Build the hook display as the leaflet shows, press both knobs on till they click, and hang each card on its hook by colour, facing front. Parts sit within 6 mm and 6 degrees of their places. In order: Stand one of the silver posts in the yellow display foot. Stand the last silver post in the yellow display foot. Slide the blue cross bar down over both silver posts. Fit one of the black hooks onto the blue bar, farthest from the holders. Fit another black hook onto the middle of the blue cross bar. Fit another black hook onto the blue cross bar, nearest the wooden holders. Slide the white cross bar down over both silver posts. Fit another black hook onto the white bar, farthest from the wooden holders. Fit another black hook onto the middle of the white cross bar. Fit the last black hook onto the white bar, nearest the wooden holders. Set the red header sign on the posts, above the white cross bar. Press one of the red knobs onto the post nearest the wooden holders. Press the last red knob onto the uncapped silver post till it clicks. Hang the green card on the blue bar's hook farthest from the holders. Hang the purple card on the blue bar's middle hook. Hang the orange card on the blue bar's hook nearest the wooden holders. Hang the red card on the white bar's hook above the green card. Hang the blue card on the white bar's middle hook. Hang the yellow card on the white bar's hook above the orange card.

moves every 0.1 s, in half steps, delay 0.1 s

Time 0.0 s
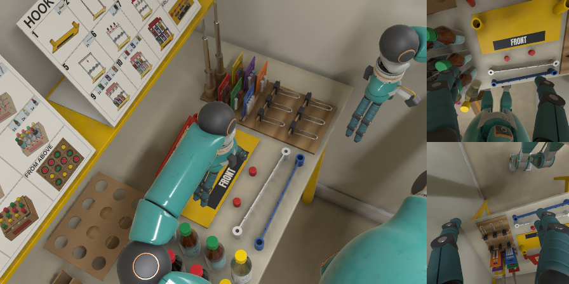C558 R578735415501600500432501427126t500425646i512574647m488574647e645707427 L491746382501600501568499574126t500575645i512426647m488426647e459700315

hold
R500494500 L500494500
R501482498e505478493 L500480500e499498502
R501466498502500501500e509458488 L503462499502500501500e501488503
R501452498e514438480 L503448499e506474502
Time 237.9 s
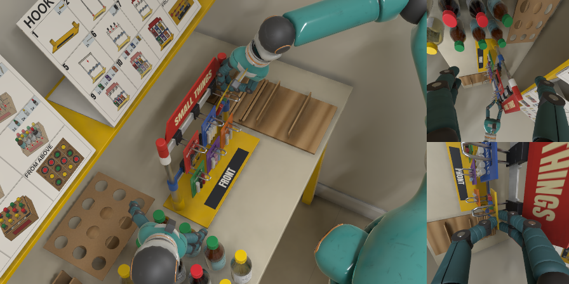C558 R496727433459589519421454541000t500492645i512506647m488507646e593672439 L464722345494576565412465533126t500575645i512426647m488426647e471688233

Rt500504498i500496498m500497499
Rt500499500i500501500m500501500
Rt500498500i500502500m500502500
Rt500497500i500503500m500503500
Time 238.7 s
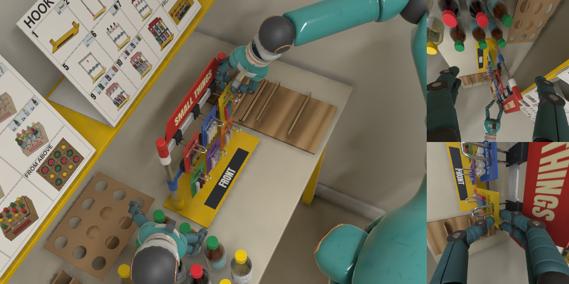C558 R496727433459589519421454541013t500484645i512514647m488514646e593672439 L464722345494576565412465533126t500575645i512426647m488426647e471688233

hold
hold
hold
hold
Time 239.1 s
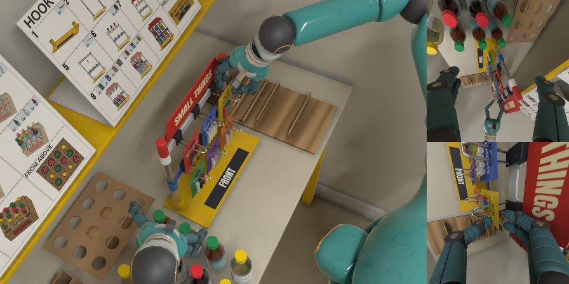C558 R496727433459589519421454541018t500482645i512517647m488517646e593672439 L464722345494576565412465533126t500575645i512426647m488426647e471688233

hold
hold
hold
hold
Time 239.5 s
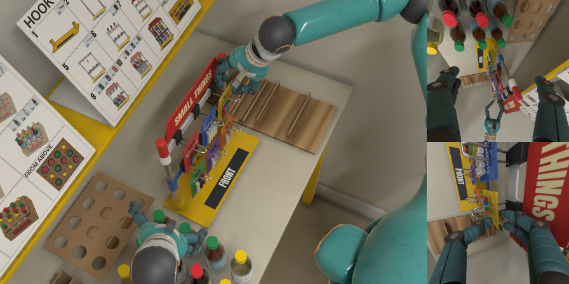C558 R496727433459589519421454541018t500482645i512517647m488517646e593672439 L464722345494576565412465533126t500575645i512426647m488426647e471688233

hold
hold
hold
hold
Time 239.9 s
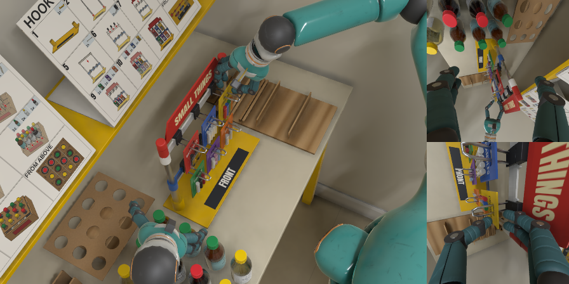C558 R496727433459589519421454541018t500482645i512517647m488517646e593672439 L464722345494576565412465533126t500575645i512426647m488426647e471688233

R505482498t500494501i500505500m500505501
R514462492t500486501i500514500m500514501e513480494
R533454487t500479500i500521500m500521500
R553458484t500475500i500526500m500526500
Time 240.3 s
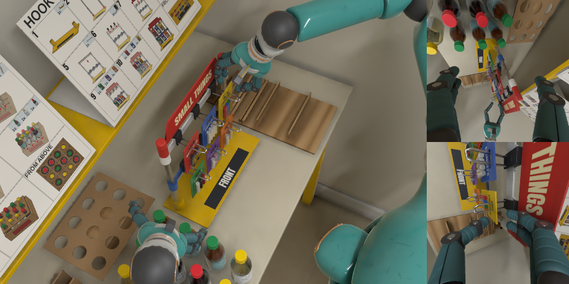C558 R498722432458589519421454541036t500473646i512526647m488526647e594670439 L464722345494576565412465533126t500575645i512426647m488426647e471688233

R574462485t500474499i500527499m500527499
R587468486t500472499i500527499m500528499
R591470486t500472499i500527499m500527499
R589470487t500484500i500516500m500516500
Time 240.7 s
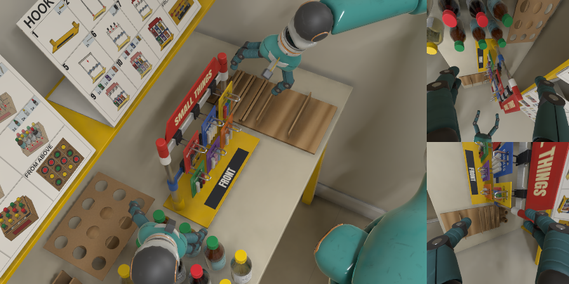C558 R514714429458589519421454541103t500439646i512559647m488559647e608668439 L464722345494576565412465533126t500575645i512426647m488426647e471688233

R577474489t500493501i500511500m500510500
R561480491t500496500i500504500m500504500
R534490496t500497500
hold
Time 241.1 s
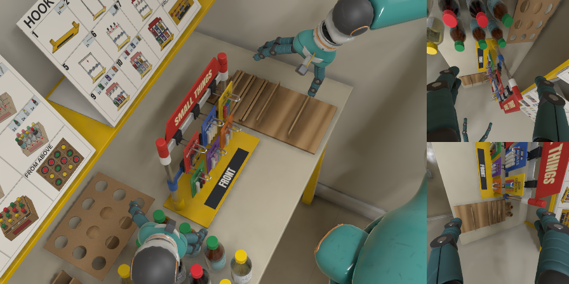C558 R529709427458589519421454541126t500425646i512574647m488574647e623670436 L464722345494576565412465533126t500575645i512426647m488426647e471688233

hold
hold
R500498500
hold
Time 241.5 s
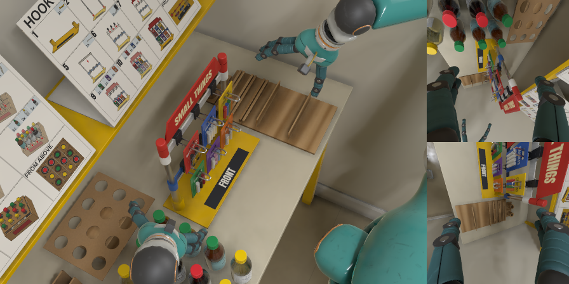C558 R529709427459589519421454541126t500424646i512574647m488574647e624670436 L464722345494576565412465533126t500575645i512426647m488426647e471688233

hold
hold
hold
hold
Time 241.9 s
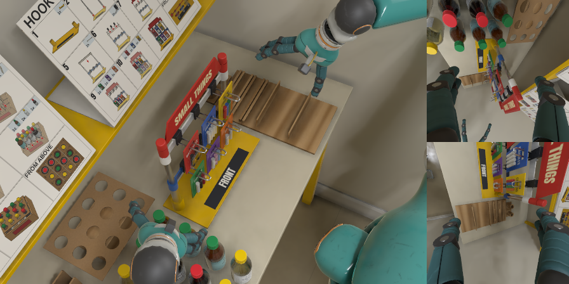C558 R529709427459589519421455541126t500424646i512574647m488574647e624670436 L464722345494576565412465533126t500575645i512426647m488426647e471688233

hold
hold
hold
hold
